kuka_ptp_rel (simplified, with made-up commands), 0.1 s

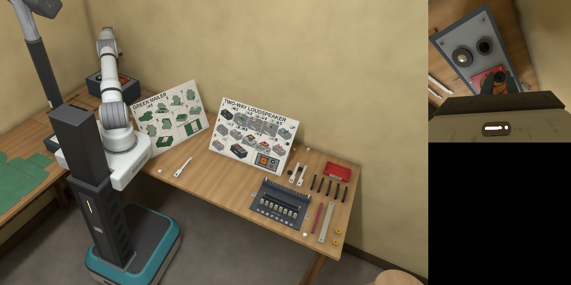R joints -39 68 39 0 73 -26, 644 469 986, 0 0 -100, 91 -42 0, 24. Torso joints 599. Base. Camera -755 -782 2012, 68 26 -68, 40 -92 5

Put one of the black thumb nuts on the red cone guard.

PTP_REL {A1 0.03, A2 0.15, A3 0.30, A4 -0.01, A5 -0.47, A6 -0.02}
GRIP(0.5)
